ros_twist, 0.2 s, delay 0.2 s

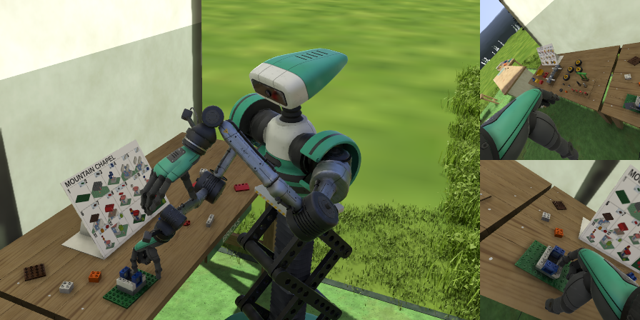R 529 -21 844, 5 19 -98, 53 -84 -13, 48, tips 15 3 125, 16 90 125, 6 43 74, -10 40 66, -21 39 60. L 541 230 1239, 0 0 -100, -100 0 0, 96, tips 15 12 123, 21 -106 124, 4 -106 125, -13 -107 122, -28 -104 102. Base. Camera 890 1122 1798, -47 -77 -43, -86 50 3

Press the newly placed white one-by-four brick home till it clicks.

right_twist: {linear: {x: 0.010, y: -0.001, z: 0.046}, angular: {x: 0.00, y: 0.00, z: 0.00}}
right_gripper: {position: 0.050}
right_thumb: {thumb_x: 0.000, thumb_y: 0.000, thumb_z: 0.000}
right_index: {index_x: -0.006, index_y: -0.001, index_z: 0.003}
right_middle: {middle_x: 0.000, middle_y: 0.000, middle_z: 0.000}
right_ring: {ring_x: 0.000, ring_y: 0.000, ring_z: 0.000}
right_little: {little_x: 0.000, little_y: 0.000, little_z: 0.000}
left_twist: {linear: {x: 0.000, y: 0.000, z: 0.000}, angular: {x: 0.00, y: 0.00, z: 0.00}}
left_gripper: {position: 0.096}
left_thumb: {thumb_x: 0.000, thumb_y: 0.000, thumb_z: 0.000}
left_index: {index_x: 0.000, index_y: 0.000, index_z: 0.000}
left_middle: {middle_x: 0.000, middle_y: 0.000, middle_z: 0.000}
left_ring: {ring_x: 0.000, ring_y: 0.000, ring_z: 0.000}
left_little: {little_x: 0.000, little_y: 0.000, little_z: 0.000}
cmd_vel: {linear: {x: 0.000, y: 0.000}, angular: {z: 0.00}}
